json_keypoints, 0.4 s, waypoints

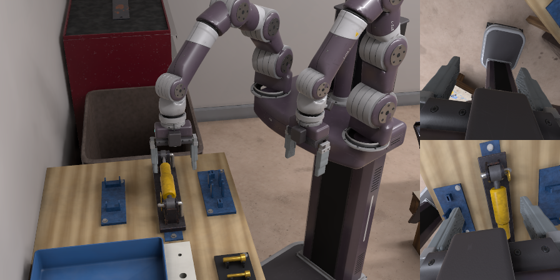R 519 -85 146, 7 11 -99, 86 -50 1, 94. L 281 164 191, 0 0 -100, 0 -100 0, 94. Camera 1202 918 997, -53 -66 -54, -78 63 0
{"right": {"points": [510.2, -98.0, 265.5, 469.7, -56.7, 145.9, 568.1, -113.8, 147.0]}, "left": {"points": [281.1, 163.9, 311.1, 280.7, 106.9, 191.1, 280.7, 220.9, 191.1]}}

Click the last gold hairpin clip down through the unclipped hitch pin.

{"right": {"points": [462.3, -112.3, 285.5, 420.9, -70.4, 166.5, 519.4, -127.5, 166.5]}, "left": {"points": [280.6, 163.7, 311.2, 280.5, 106.8, 191.2, 280.5, 220.8, 191.3]}}
